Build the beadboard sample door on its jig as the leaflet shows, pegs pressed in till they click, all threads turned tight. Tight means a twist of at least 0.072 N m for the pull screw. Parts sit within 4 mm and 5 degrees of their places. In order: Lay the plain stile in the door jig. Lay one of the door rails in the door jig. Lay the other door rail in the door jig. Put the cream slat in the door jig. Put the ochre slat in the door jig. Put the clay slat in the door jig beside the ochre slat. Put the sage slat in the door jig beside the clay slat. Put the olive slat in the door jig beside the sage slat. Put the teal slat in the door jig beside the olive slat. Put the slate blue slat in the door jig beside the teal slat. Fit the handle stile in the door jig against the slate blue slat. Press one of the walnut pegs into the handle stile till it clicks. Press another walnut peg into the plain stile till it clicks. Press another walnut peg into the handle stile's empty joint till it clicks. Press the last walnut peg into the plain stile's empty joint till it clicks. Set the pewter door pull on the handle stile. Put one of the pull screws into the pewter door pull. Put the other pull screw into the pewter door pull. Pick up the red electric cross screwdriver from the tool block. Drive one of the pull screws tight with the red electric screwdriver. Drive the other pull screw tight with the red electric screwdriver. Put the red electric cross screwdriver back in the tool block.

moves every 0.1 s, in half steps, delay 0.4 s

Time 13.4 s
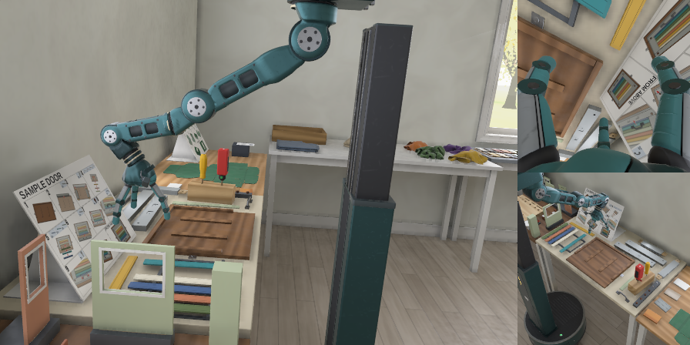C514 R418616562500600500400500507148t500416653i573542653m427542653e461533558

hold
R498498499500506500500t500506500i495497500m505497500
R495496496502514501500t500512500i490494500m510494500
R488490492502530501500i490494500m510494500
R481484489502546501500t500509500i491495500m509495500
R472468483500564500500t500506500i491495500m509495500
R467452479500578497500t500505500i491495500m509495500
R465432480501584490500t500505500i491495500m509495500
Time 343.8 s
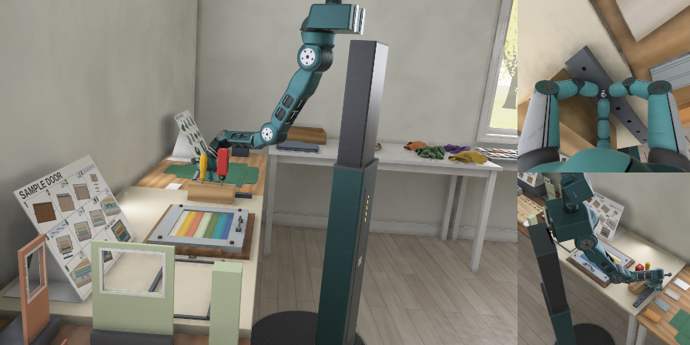C514 R452642718499600492592504540019t500482636i515509636m485509636e520569691

hold
Rt500504500i497498501m504498500
Rt500504500i497498501m504498500
Rt500504500i497498501m504498500
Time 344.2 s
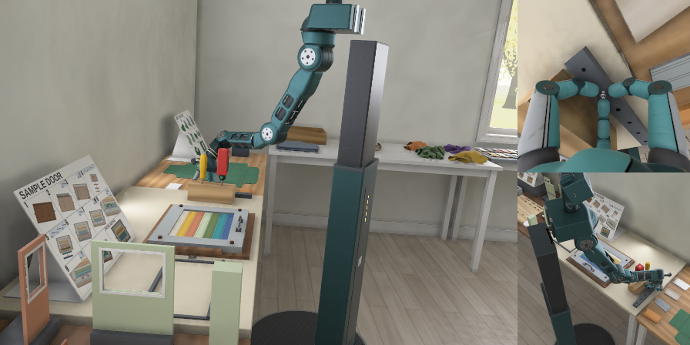C514 R452642718499600492592504539017t500483636i515509635m486508636e520569691

Rt500502500i497498501m502499500
Rt500500499i500500501
Rt500502498i498499498m504498497
Ri498499498
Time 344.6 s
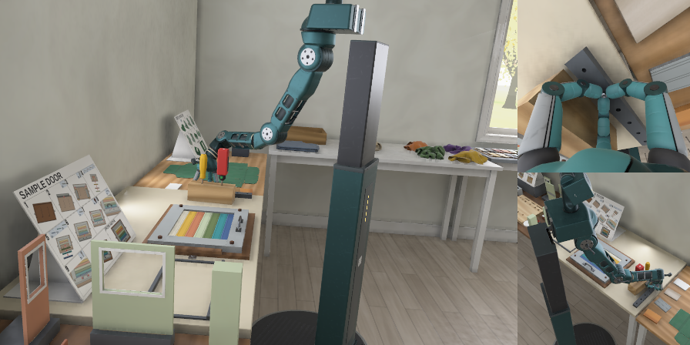C514 R452642718499600492592504539007t500489636i511506635m490506636e520569691

Rt500503498i497498498m505497497
Rm504498498
hold
hold
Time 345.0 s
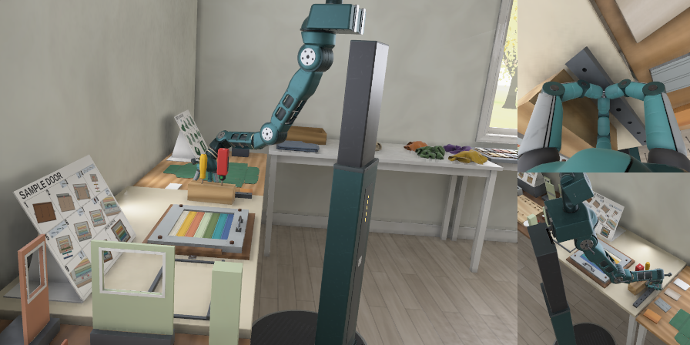C514 R452642718499600492592504539005t500489636i510506635m491505636e520569691

R501500498
R501494498
R500486500
R500478503
R500472506
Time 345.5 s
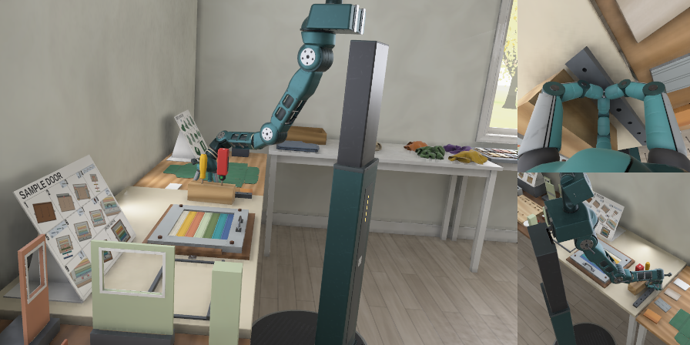C514 R452642718499600492592504539005t500490636i510506635m491505636e520569691

R496468510
R481466513501500498500
R460466513504500498500
R434470503505500497500
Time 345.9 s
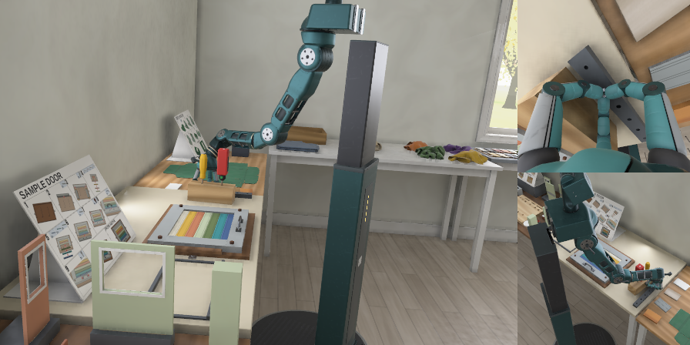C514 R452640718499600492592504539005t500490636i510506635m491505636e520569691

R414472492505500497500
R409474468505500497500
R417478446505502497500
R441482419507502498500
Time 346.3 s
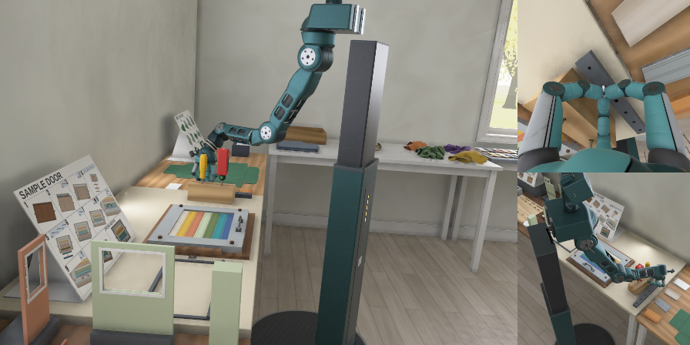C514 R448633721500600493592503539005t500490636i510506635m491505636e517567693

R468484400506502500500
R499492385504502501500
R523496382503504503500
R545500385502504501500
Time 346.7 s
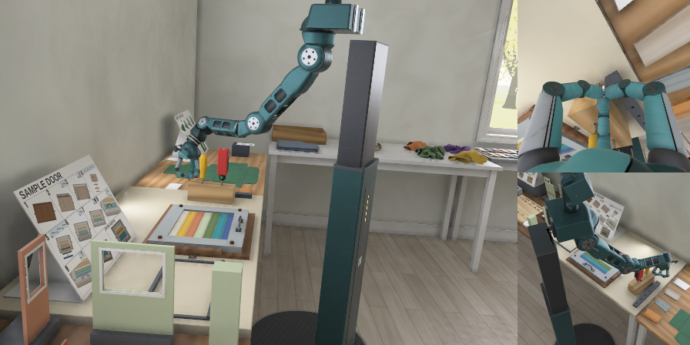C514 R431628715503600497592499539005t500490636i510506635m491505636e503559693

R558500391502504501500
R571504400500504503500
R579506410499506502500
R577506424499506502500
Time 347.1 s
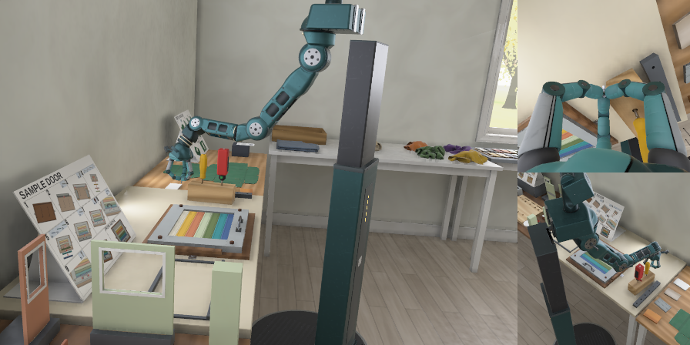C514 R428626693502600501593497537005t500490636i510506635m491505636e506565681

R567506439499506502500
R550504458
R532504475498502499500
R515502489
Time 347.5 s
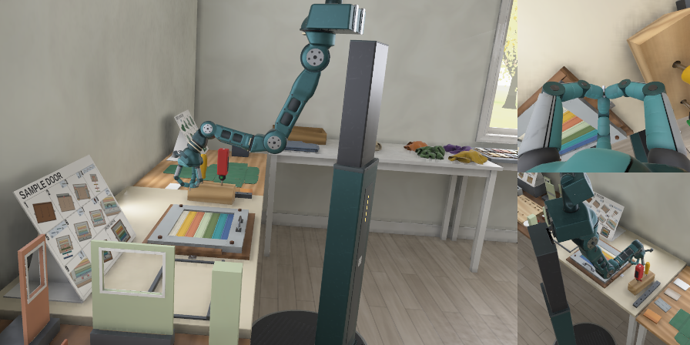C514 R442627672501600501594499534005t500490636i510506635m491505636e523574670

hold
R500500500
hold
B499500500
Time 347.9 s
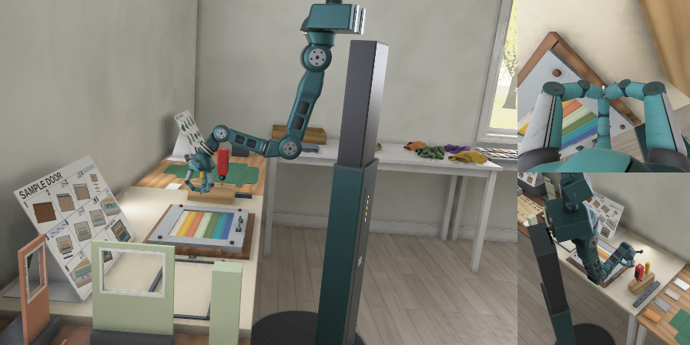C514 R453627662500600501595500531005t500490636i510506635m491505636e535577667

B492500497
B479500491
B463501484
Rt500502500i497497498m504497497 B450501479
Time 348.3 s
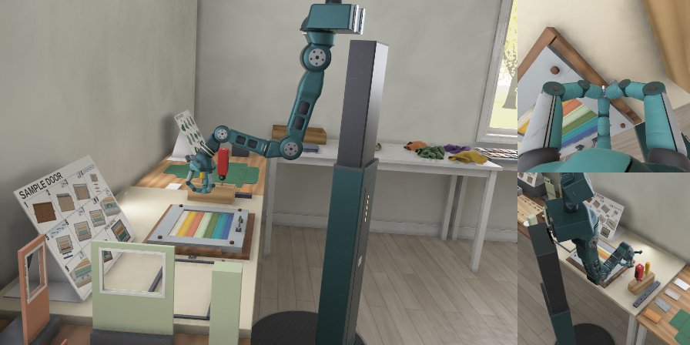C514 R453627661500600500595499531005t500490636i510506635m491505636e535577667

B442501477
B439501476
Rt500503498i498497498m503497497 B441501476
R496502502i498497498m503497497 B448501478
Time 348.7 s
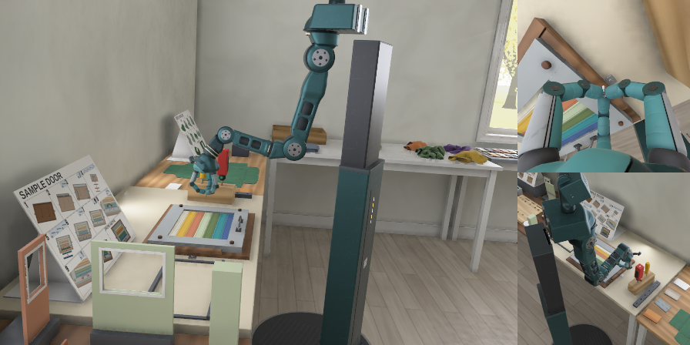C514 R459628661501600500596499529005t500490636i510506635m491505636e542577664

Ri498497498m503497497 B458501483
Ri498497498m503497497 B472500489
Ri498497498m503497497 B488500497
Ri498497498m503497498 B498500509
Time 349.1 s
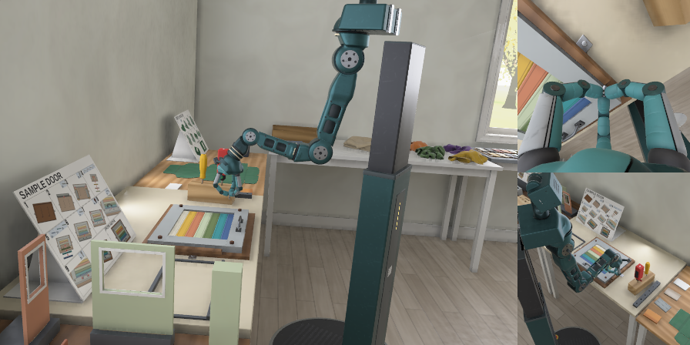C514 R483627656500600500597500522005t500489637i510506635m491505636e564577654

Ri498497498m503497498 B502500526
R494502500i498497498m503497498 B501500546
Ri498497498m503497498 B500500559
R504498493i498497498m503497498 B499500566
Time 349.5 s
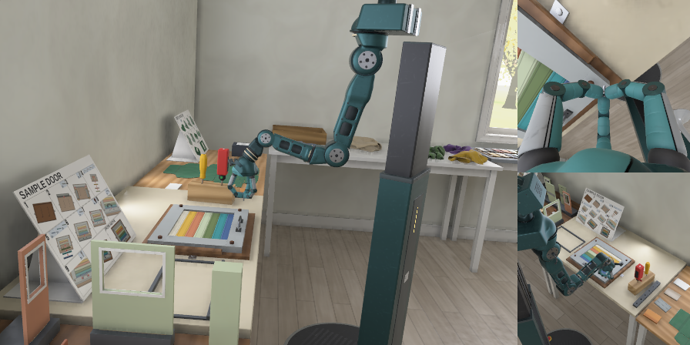C514 R494627653500600501598500519005t500489637i510506635m491505636e576577648

Ri498497498m503497498 B500500565
R500500500i498497498m503497498 B500500559
Ri498497498m503497498 B500500546
Ri498497498m503497498 B500500530
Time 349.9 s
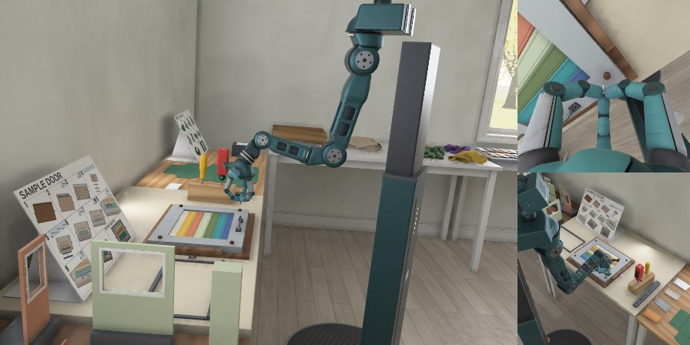C514 R491628641501600500595499530005t500489637i510506635m491505636e574577645

R500500503i498497498m503497498
Ri498497498m503497498
Ri498497498m503497498
Ri498497498m502498498
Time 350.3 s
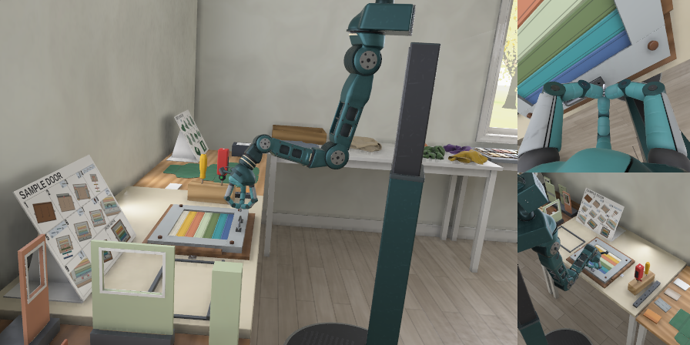C514 R493628620500600501589499545005t500490637i510506635m491505636e573577639

R499500502t500501499i499498499m500499499
Ri499498499m500499499
Ri499498499m500499499
Ri499498499m501498499
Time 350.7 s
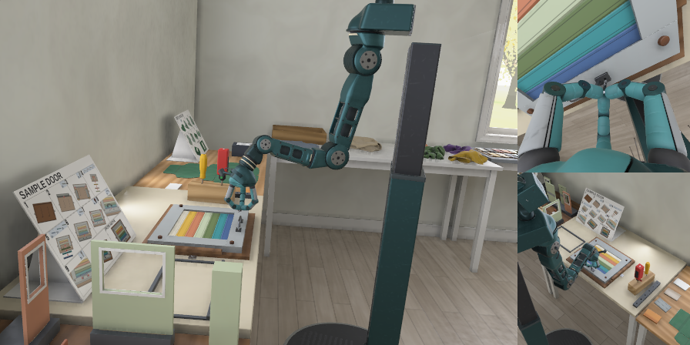C514 R493627618500600501588499547004t500490636i510506635m492505636e573577638

Ri499498499m501498499
Ri499498499m501498499
Ri499498499m501498499
R500504500i499498499m501498499
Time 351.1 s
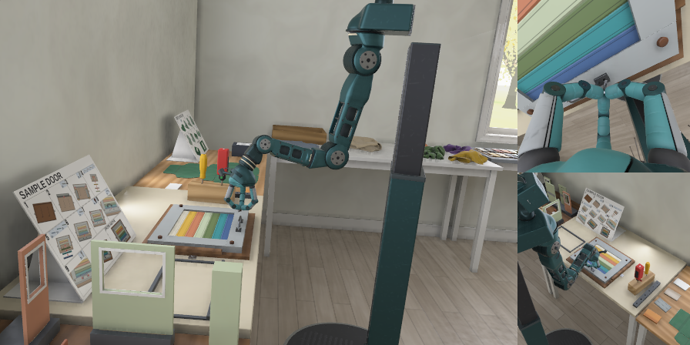C514 R493628618501600501588499547004t500490636i510506635m491505636e573577638

R500508500i499498499m501498499
R502514501i499498499m501498499
R500520503i499498499m501498499
R500520503499502502500i499498499m501498499
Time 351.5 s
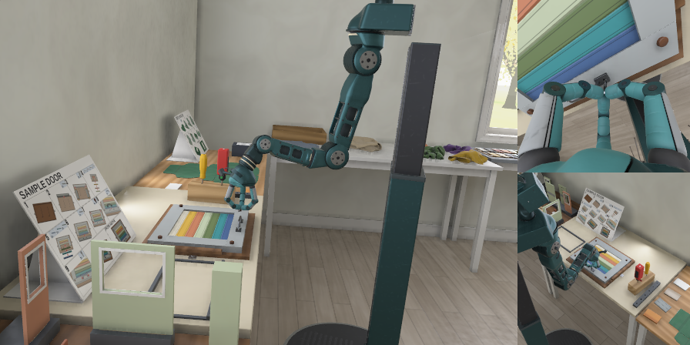C514 R493627618500600501588499547004t500490635i510506635m491505636e573577638

R500516503i499498499m501498499
R502510501i499498499m501498499
R500504500i499498499m501498499
Ri499498499m501498499
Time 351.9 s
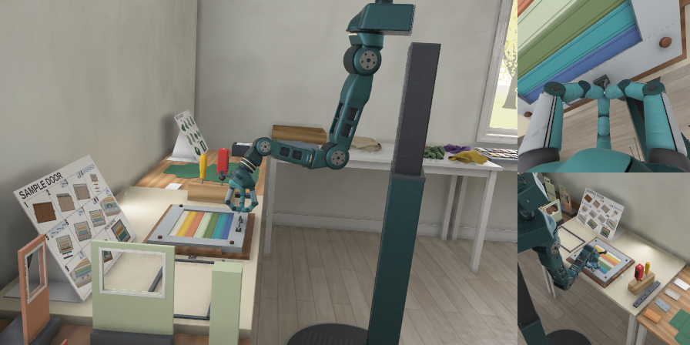C514 R493630619501600501588499547004t500490635i510506635m491505636e573577638

Ri499498499m501498498
Ri499498499m501498498
R500498500497500497500i499498499m501498498
R500496500494500495500i499498499m501498499
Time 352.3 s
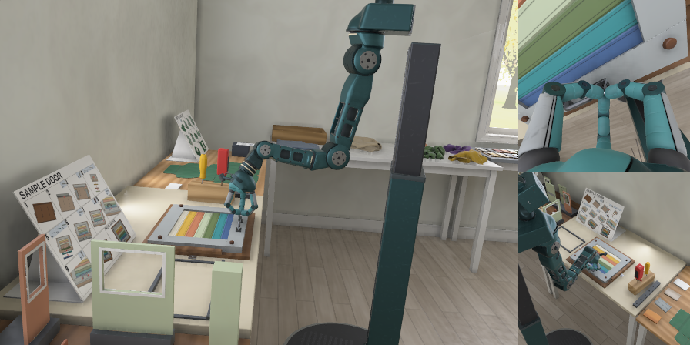C514 R493633619500600500589500546004t500490635i509505635m491505636e574578639

R499496502489500488500i499498499m501498499
R499496502485500481500i499498499m502498499
R499496502477498475500i499498498m502498498
R497494500473498471500i499498498m502498498
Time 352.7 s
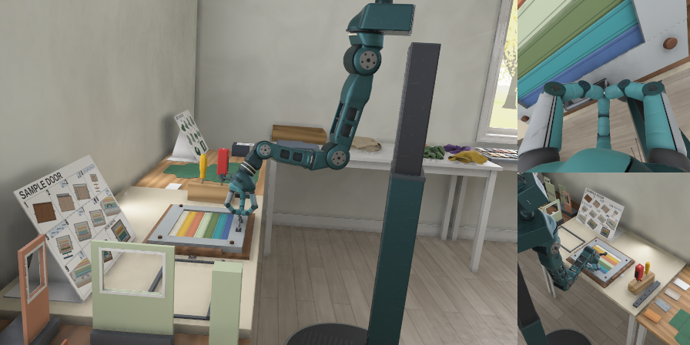C514 R493632619500600499589500547004t500490635i509505635m491505636e573578639

R497494500471500469500t500501500i499498499m501498498
R499496502470500468500i499498499m501498498
R499498502470500468500i499498500m501498499
R499500502471498469500i499498499m501498499
